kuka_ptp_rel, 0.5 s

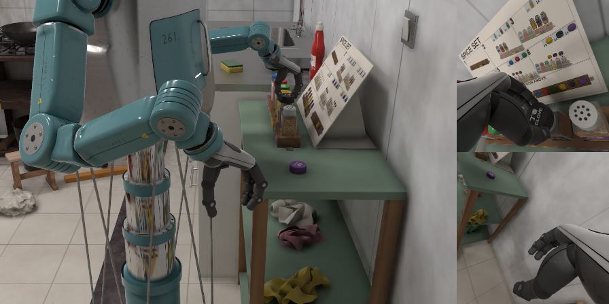R joints 17 33 4 103 65 -95 -47, 422 -309 213, 0 0 -100, 50 86 0, 54, tips 15 12 124, 21 81 126, 4 81 125. L joints -41 14 39 133 10 -73 45, 181 506 136, 1 -1 -100, -50 -87 0, 40, tips 15 -17 124, 21 -72 125, 4 -72 125. Torso joints 480. Base. Camera 806 -1019 680, -44 80 -41, 87 49 1

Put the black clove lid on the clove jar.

R: PTP_REL {A1 0.05, A2 -0.04, A3 -0.08, A4 0.05, A5 -0.07, A6 -0.02, A7 0.09}
R: GRIP(53.8)
L: PTP_REL {A1 0.32, A2 -0.56, A3 -0.88, A4 -1.73, A5 -0.94, A6 1.82, A7 -0.14}
L: GRIP(25.2)
